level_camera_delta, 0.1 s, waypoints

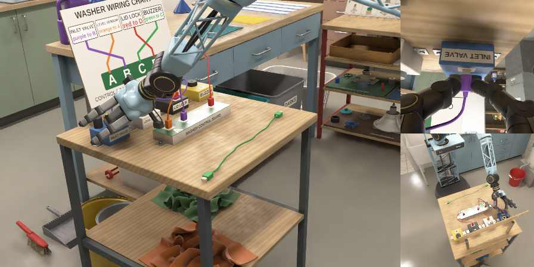R -273 545 1332, -62 63 47, -60 1 -80, 13, tips 0 -21 175, 30 99 174, 0 15 178, -30 99 174. Base. Camera 619, -2 41 91, 100 5 0

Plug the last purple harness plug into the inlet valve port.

R500501500500500500488t500508498i500497502m500489496r500496502
